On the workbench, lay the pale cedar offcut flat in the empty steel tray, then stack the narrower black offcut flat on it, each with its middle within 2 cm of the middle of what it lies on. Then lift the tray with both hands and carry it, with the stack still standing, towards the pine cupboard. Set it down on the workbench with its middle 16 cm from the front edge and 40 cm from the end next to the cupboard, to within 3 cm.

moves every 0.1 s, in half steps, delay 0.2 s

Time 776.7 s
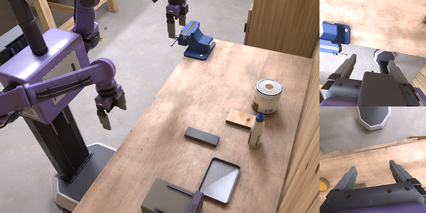C546 R444697427500600500546500589094e371637386 L506673526500600500454500411094e422620518

hold
L500502500
L502512498502500502500
L506530496508500505500e516504505
L509552491513500511500e529506510
L513574487519500515500e541510513
L517594481523502514500e551516514
R500500500 L520608472525506512500e557522518
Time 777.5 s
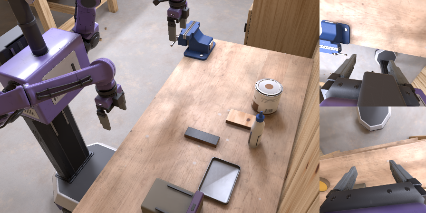C546 R444697427500600500546500589094e371637386 L507677525497600504454502411094e425620519

L523616462525510508500e566528521
L526620450522512502500e570532523
L529620438518514495500e572538527
L532616421511518487500e572544531
L537606407501518480500e571548535
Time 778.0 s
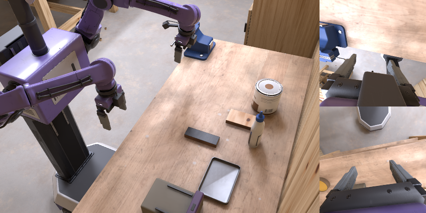C546 R444697427500600500546500589094e371637386 L511701518489597523449514415094e438626522

L542590393490516473500e569552539
L545570382480514467500e565554541
L549548376469510464500e559556544
L553524378461504465500e552554546
L558500385457498465500e544552547
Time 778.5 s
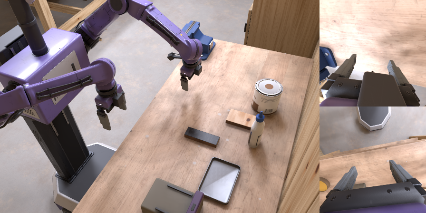C546 R444697427500600500546500589094e371637386 L520724498506597524442523422094e454637530

L559482399455494465500e539550545
L560468415456492469500e531546544
L557460434458490473500e523538540
L550458450462490477500e519532535
L542462467470492480500e514524529
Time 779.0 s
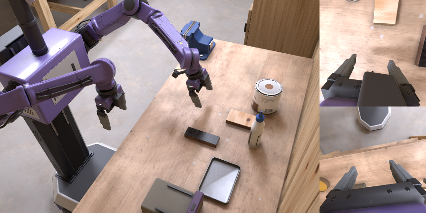C546 R444697427500600500546500589094e371637386 L532725473531595495448513415094e464649539

L528472478479494488500e510520521
L517482489487496493500
hold
L502496498498500498500
hold
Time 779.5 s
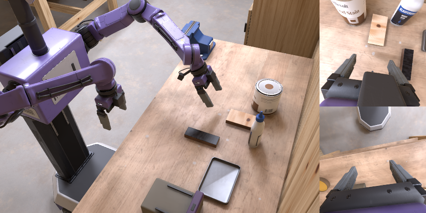C546 R444697427500600500546500589094e371637386 L541717466544587478454500411094e467654544

hold
hold
R519508491498520494460 L500502494500500498460
R543516481495542488460 L501502486498500496460
R572526467495572480460 L500504476498500494460
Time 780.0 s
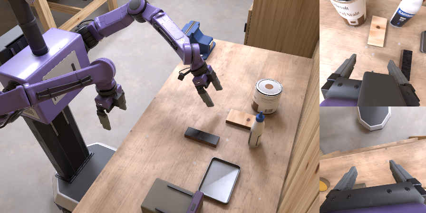C546 R444697427500600500546500589094e371637386 L541717466544587477454500411094e467654544

R591532457496592472470 L502506470495500492460
R605536450499606466500 L501508462495500490465
R606536448503610464500 L501508456495500488500
R606534448509610459500 L502508450493500488500
R607534450513610457500 L502508448493500486500
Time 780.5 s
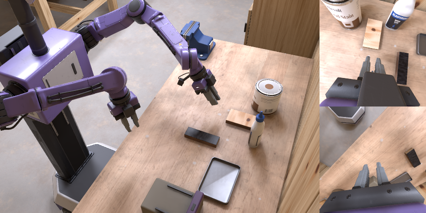C546 R462703419515599492588490545024e377639388 L541718459549583475454500411018e467654541

R609536450517608455500 L502510448493500486500
R609536450521606452500 L500510448493500486500
R609534450526602450500 L500508446493500486500e497512462
R607534450530600448500 L502506446493500486500
R607534450534598443500 L500508448493500486500
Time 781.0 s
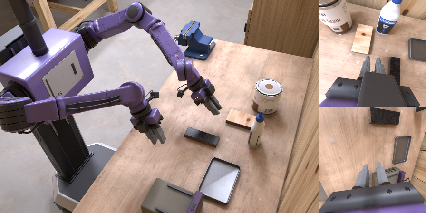C546 R486711407535592481584460464024e387646390 L542720448557577471454500411018e466655532

R607534450538596443500 L500508448493502486500
R609532450544592441500 L500508450493500486500
R607530450548590438500 L501506454493500488500
R607532450551586436500 L501506460495500490500
R601530452551580436500 L501504466495500492500
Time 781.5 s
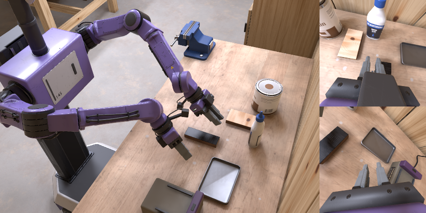C546 R510719396554579472516458411024e398659394 L542722436564569467454500411018e465657523

R583526462546566444500 L500504474496500494500
R560518471537550457500 L501502482498500494500
R535508483522530474500
R516502493
hold
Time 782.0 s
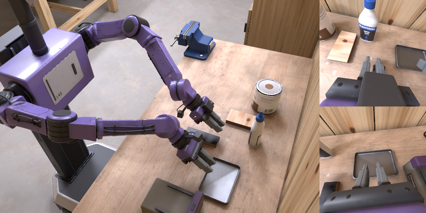C546 R529725387567566465457496410024e408675402 L542723429568565465454500411018e463660517

R500500500500500498500
hold
hold
R500520502
R498540504
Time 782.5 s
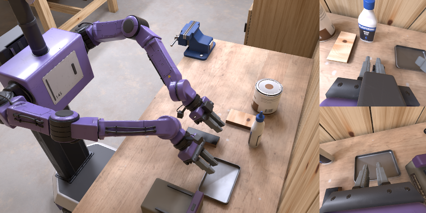C546 R530725387568564465454500411024e409677404 L542723429568564465454500411018e463660516

R498552504
R498544506
R489526515
R478510526
R466500535
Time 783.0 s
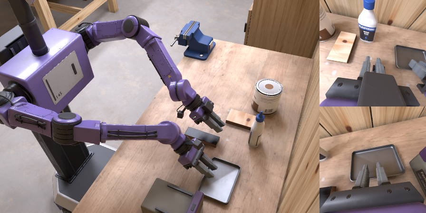C546 R530733388568564465454500411024e410681404 L542723429568564465454500411018e463660516

R461500541
R463500539
R468498534 L498502498
R479474520 L493502486
R488452503502500504500 L486504473
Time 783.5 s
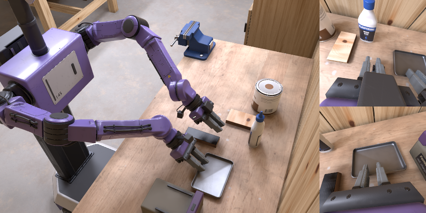C546 R522734396568564465454500411024e406675399 L542723429568564465454500411018e463660516

R485448467507500514500 L474506452
R477462436514500527500 L467508438e485526457
R469484414519500537500 L463510429
R467500410521500539500 L463510431
R472508426518500533500 L470508444
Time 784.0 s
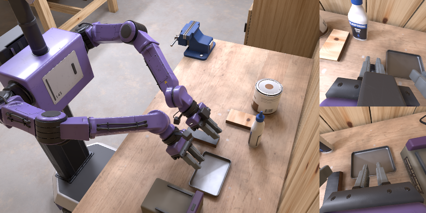C546 R518725390561572468454500411024e403669396 L538724421568564465454500411018e461662510

R478506446514498525500 L477504460
R486504469507498516500 L488502479
hold
hold
hold
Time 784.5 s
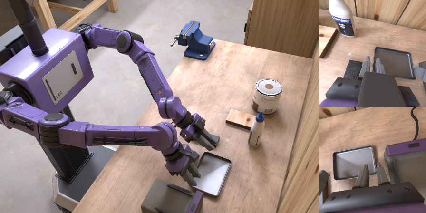C546 R513726377545586477454500411024e405673396 L532726411568564465454500411018e457668501

R501510490500502500491 L501510490
R501522480 L501522480500502500500
R501536482 L501536480
R501542490 L501542488
R500538498 L500538498
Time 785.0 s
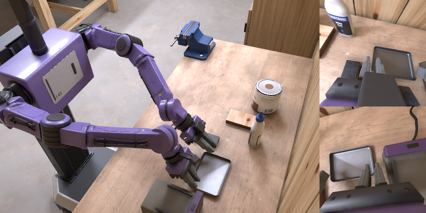C546 R513729375544587477454500411015e405674397 L532728409568564465454500411018e456671500

R500526500 L500528502
R498516500
L500506500
R500502500
hold
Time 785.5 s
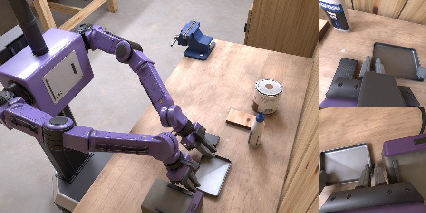C546 R513736374544587477454500411015e406678397 L533735408568564465454500411018e455676497

hold
R500500500500500500485 L500500500500500500482
R500500500
hold
hold
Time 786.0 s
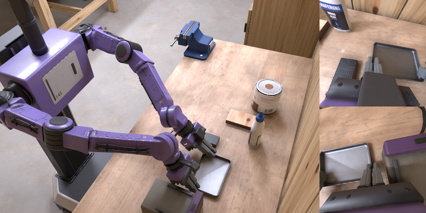C546 R513736374544587477454500411002e406678397 L532735408568564464454500411002e455676497

R500496498 L500496500
R500474498 L500476500
R496450500 L494452502
R471436514 L469436514e511428533
R438440529 L438442531
R407460541 L407460543
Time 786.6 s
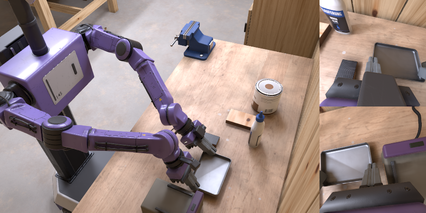C546 R513731374544587477454500411002e405676397 L532730408568564465454500411002e455674498

R389480548 L389480550e483388547
R382496553 L384496555e475402540
R382502555 L384502555e470414534
R384502555 L384504555e466424529
R384502553 L386502555e464434525
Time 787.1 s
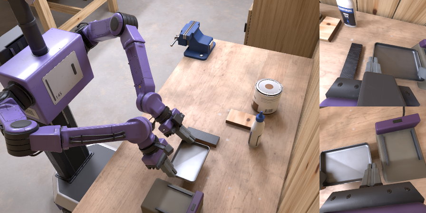C546 R492724384545586477454500411002e388662382 L511723417568564464454500411002e453651507

R389500550e426472473 L389502550e464444523
R397504546 L399504546
R419518538 L419518538
R440534529 L440534529
R465546515 L465546517
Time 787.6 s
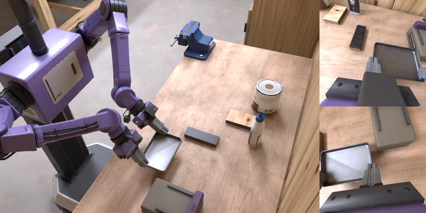C546 R467725395545586477454500411002e371656374 L487724429568564465454500411002e445636513

R484550505 L484550507
R496544500 L496544502
R498534500 L500534500
R498520500 L500518500
hold
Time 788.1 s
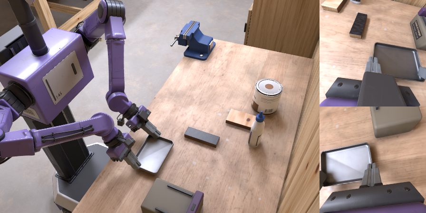C546 R461734398545587477454500411002e368658372 L481733431568565465454500411002e443637509

hold
hold
hold
R500500500500500500540 L500500500500500500540
R500500500500500500540 L500500500500500500540
R500500500500500500540 L500500500500500500540
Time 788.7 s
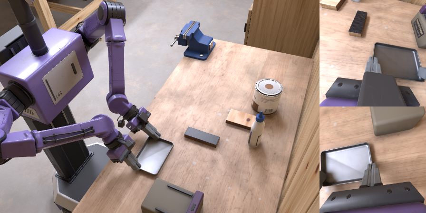C546 R461736398545587477454500411002e368659372 L481735431568564465454500411002e444638508

R500500500500502500523 L502500500500500500540
L502500500500500500530
R500500500500500500500
R500490500 L500486500
R500468500 L500458500e498480522
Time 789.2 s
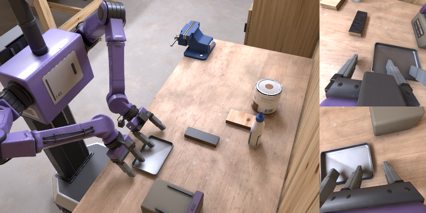C546 R461736398544587477453500412060e368659372 L481735431568564465454500411086e444638508

R508444505 L516434505e501472540
R525424514498500498500 L545426513
R550434526498500496500 L580444520
R577460538495500492500 L610472526
R596490547495500490500 L626494529
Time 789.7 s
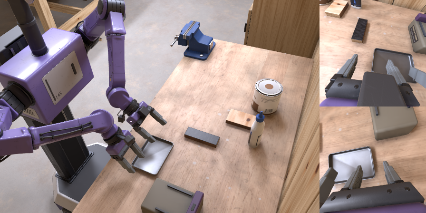C546 R462728398545586477454500411060e368656373 L483725432568564465454500411086e444634514

R606502550493500488500 L633506530
R606504552493500488500 L633506530e551538534
R604504552493500488500 L631506532
R604504554495500486500 L631506532
R606506554495498486500 L631506530
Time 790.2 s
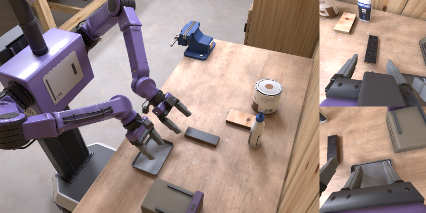C546 R483723408550582473453500411060e385654383 L510723438568565465454500411086e453638523

R606506552495498486500 L633506530
R606504550493498488500 L633504530
R604504550493500488500 L631504530e541572509
R602504553493500488500 L630504528e541586507
R592504545495500488500 L618504525e536590501
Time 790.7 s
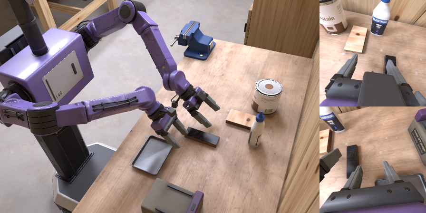C546 R506724420557577470454500411060e403660399 L540724445568565465454500411086e462649526

R573502537495500490500 L598504521
R546502523497500492500 L563502515
R521500510 L531500508
R506498502
hold
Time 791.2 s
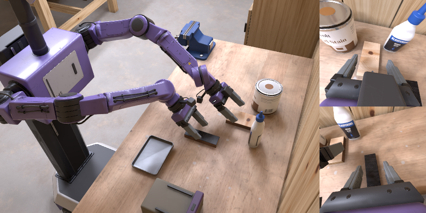C546 R525725429562572467454500411060e413670417 L564725451568565465454500411086e469667526

hold
L500500498
R502508500 L502508498
R502522500 L502522498
R502536502 L502538498
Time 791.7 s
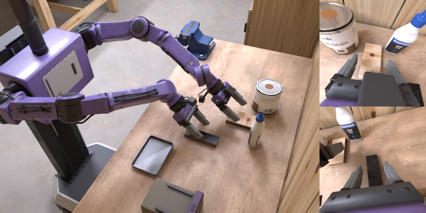C546 R525725430563571467454500411060e414671418 L566725451568564465454500411086e469668526

R504544502 L504546500
R504542502 L504540500
R502534502 L502532500
R500520502 L500520500
L500510500
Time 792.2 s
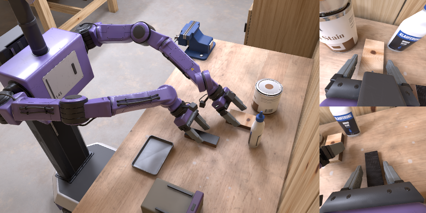C546 R526733430563571467454500411060e415675419 L566733451568564465454500411086e469672524

R500502500
hold
hold
R500500500500500500460 L500500500500500500460
R500498500500500500460 L500498500500500500460
R500500500500500500460 L500500500500500500460
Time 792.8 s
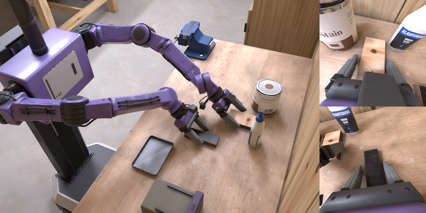C546 R526735430563571467454500411060e415677420 L566735451568564465454500411086e469674523

R500498500500500500490 L498500500500500500490
R498484500500500500490 L498484500500500500490
R498458500500500500490 L498458500500500500490
R500422498 L498420500
R498392500 L492392501500502500500e496452530
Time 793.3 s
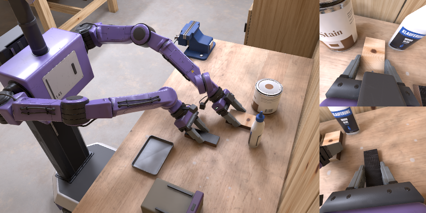C546 R526735430563571467454500411044e415677420 L566735451568564465454500411069e469673523

R489384491500494500500 L466394507500512500500e498434556
R472398478500482500500 L427424517500526500500
R455428461500468500500 L393460524500538500500
R440462452500460500500 L372484528500546502500
R434486447500456500500 L367496522500548502500e487470619
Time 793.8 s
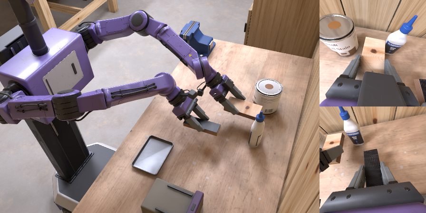C546 R525714429564571470457500410044e412665415 L561716452566564461448500414069e469661533

R430500445500454500500 L371500512500548502500e490494607
R430502445500452500500 L383504493498548502500
R430502445502452502500 L399502469498548502500
R430502445502452502500 L410502451500548500500
R430502443500452500500 L417502440500548500500
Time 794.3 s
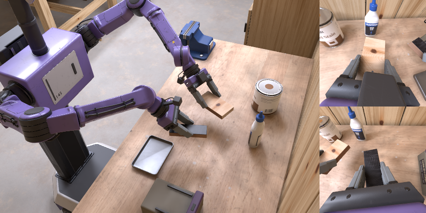C546 R511709417571570492489499401044e395660389 L534713456548564440422500437069e466653557

R430502443500452500500 L419502438500548500500
R428504443500454500500 L421500440498548500500
R426502445500454502500 L421500440498548500500
R426504445500452502500 L419500440498548502500e518550475
R426504443502452500500 L419500440500546502500e516544467
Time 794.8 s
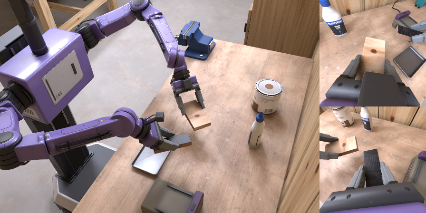C546 R495709405569570517525499403044e377666373 L515713443524564427405501470069e469661559

R426504443502452500500 L421500442500546500500e513542463
R426502443502452500500 L421500442500546500500
R424502444500452502500 L422500444498546500500
R424502444500452502500 L422500444498546500500
R424502444500454500500 L422500446500546500500
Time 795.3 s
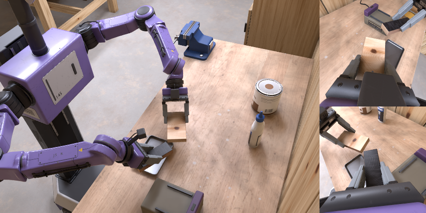C546 R479709393558570541558500418044e363674366 L497714430496565424400500506069e472670551

R423506442500454500500 L424514448500544500500
R421512442500454502500 L432538453500540500500
R434526451500460502500 L449560464498530500500
R460544469500474502500 L473568482498518500500
R481548487 L490556495e501538490
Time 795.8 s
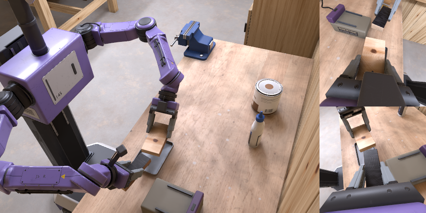C546 R462709380541571558582499443044e357675365 L480716418470565430408500539069e473677537

R494534498500496502500 L498532502
hold
hold
hold
hold
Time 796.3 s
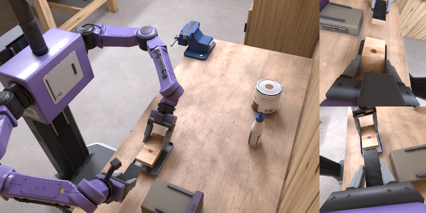C546 R456717376533571563588500453044e357677364 L477727415464564432412500547069e472684533

L502512500
L500524500
L500532500
L500532500
L500526502
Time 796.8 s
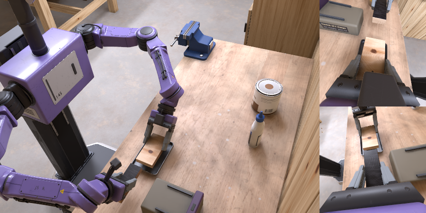C546 R456717376533571563588500453044e357677364 L477728415464564432411500547069e472685533

L500520502
L500510502
L500504500
hold
hold
